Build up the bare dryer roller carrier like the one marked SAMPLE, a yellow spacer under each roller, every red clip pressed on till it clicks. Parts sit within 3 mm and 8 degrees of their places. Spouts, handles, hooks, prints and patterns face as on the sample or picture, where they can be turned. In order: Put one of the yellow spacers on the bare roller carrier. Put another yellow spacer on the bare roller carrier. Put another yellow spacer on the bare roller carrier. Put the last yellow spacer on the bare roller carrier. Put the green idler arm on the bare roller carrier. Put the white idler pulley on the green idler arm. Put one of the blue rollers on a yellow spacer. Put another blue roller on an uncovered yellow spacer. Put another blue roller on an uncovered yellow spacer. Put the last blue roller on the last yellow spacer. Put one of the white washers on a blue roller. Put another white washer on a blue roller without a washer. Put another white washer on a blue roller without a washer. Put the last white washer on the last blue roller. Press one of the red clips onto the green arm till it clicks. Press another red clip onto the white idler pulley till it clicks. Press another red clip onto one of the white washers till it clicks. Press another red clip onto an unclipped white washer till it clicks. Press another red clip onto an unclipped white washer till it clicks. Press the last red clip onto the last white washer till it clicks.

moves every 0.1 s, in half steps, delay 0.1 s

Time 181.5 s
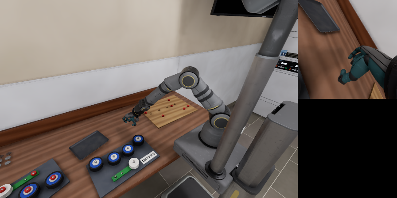C531 R473661437500600500412500547026t513513591i513566591m505537562e550560406

R568504628500526500500
R568504628500524500500
R568504628502524500500
R568506626502522500500
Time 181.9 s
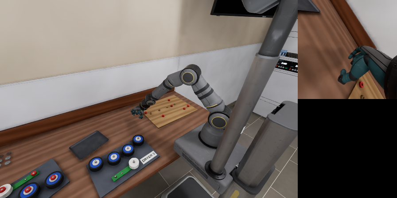C531 R484662459500600499420500559026t513513591i513566591m505537562e554560415

R568510624500520498500
R565518618500516500500
R554532601500512500500
R541544576500508500500
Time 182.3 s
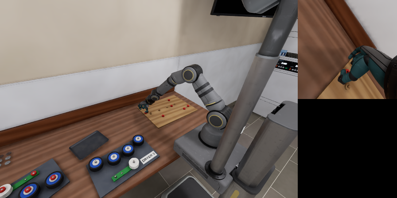C531 R495664479500600500427500568026t513513591i513566591m505537562e560563426

R523548545
R513544523
R504530508
hold
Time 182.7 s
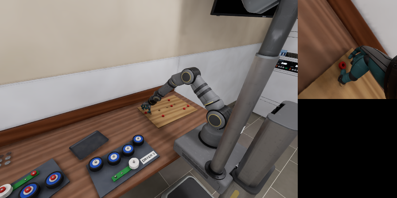C531 R499672487500600499429501570026t513513591i513566591m505537562e560569433

hold
hold
hold
R502504498t500505500i500495500
R502510496
